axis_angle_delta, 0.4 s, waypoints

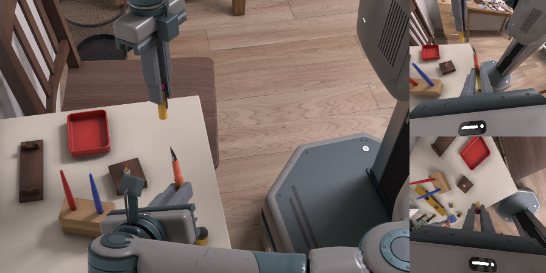R 587 75 994, -1 22 -98, -74 -65 -14, 14. L 593 262 958, -44 -70 -56, -90 32 30, 13. Base. Camera 681 789 1787, -15 -60 -79, -97 24 0

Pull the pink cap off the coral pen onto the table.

right position: -0.4 -3.4 -4.4; rotation: -0.30 0.11 -0.95 36.7; gripper: 0.0
left position: 0.0 -0.1 0.0; rotation: 0.13 -0.82 0.56 0.4; gripper: 0.0
base: 0.1 0.0 0.0
